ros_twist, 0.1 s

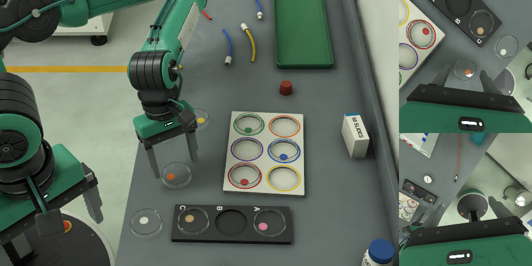R 577 24 1125, 0 0 -100, 0 -100 0, 110. L 392 340 864, 25 -7 -97, -26 -97 0, 74. Camera 999 -64 1685, -55 43 -71, 66 75 -6

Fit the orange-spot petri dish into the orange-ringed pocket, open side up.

right_twist: {linear: {x: 0.000, y: 0.000, z: 0.000}, angular: {x: 0.00, y: 0.00, z: 0.00}}
right_gripper: {position: 0.110}
left_twist: {linear: {x: 0.001, y: 0.000, z: -0.050}, angular: {x: 0.04, y: 0.08, z: -0.08}}
left_gripper: {position: 0.074}
